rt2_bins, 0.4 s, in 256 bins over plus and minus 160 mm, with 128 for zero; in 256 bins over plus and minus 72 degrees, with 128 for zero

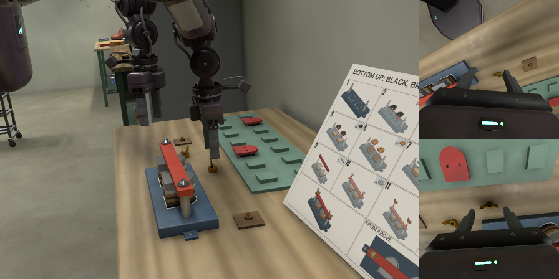R 502 27 60, 0 0 -100, -12 -99 0, 66. L 385 154 124, 1 0 -100, 57 82 0, 66. Base. Camera 236 -891 398, 26 91 -31, 95 -30 -7

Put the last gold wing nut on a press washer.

0 128 128 109 128 128 128 103 128 128 128 128 128 128 101 128 128 128
